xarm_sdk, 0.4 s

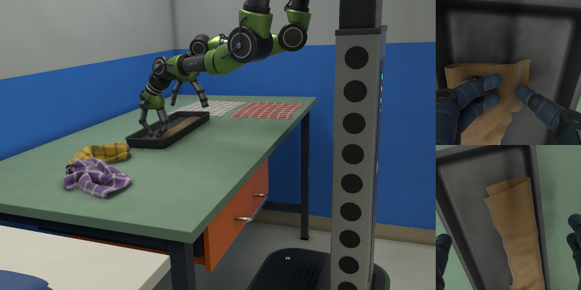R 550 -115 893, 0 0 -100, -100 2 0, 126, tips 0 -75 146, 12 74 147, -12 75 146. L 555 133 835, -1 1 -100, 100 6 -1, 16, tips 0 17 145, 12 -16 147, -12 -16 147. Base. Camera -269 1350 1204, 41 -87 -28, -91 -42 -5
right.set_servo_cartesian([549.6, -114.6, 892.9, 180.0, 0.1, -91.4])
right.set_gripper_position(850)
right.move_thumb(0.0, -74.9, 145.6)
right.move_index(11.5, 74.2, 146.5)
right.move_middle(-11.5, 74.6, 146.2)
left.set_servo_cartesian([554.9, 133.2, 834.8, -179.3, -0.4, 93.6])
left.set_gripper_position(107)
left.move_thumb(0.0, 16.6, 145.2)
left.move_index(11.5, -16.2, 146.7)
left.move_middle(-11.5, -16.4, 146.5)
base.move(0.0, 0.0, 0.0)

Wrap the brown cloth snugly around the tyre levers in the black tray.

right.set_servo_cartesian([549.5, -114.5, 892.8, 180.0, 0.1, -91.4])
right.move_thumb(0.0, -74.0, 146.3)
right.move_index(11.5, 74.1, 146.6)
right.move_middle(-11.5, 74.5, 146.1)
left.set_servo_cartesian([563.5, 133.3, 823.0, -179.3, -0.4, 93.6])
left.set_gripper_position(109)
left.move_thumb(0.0, 17.2, 145.5)
left.move_index(11.5, -16.3, 146.9)
left.move_middle(-11.5, -16.4, 146.7)
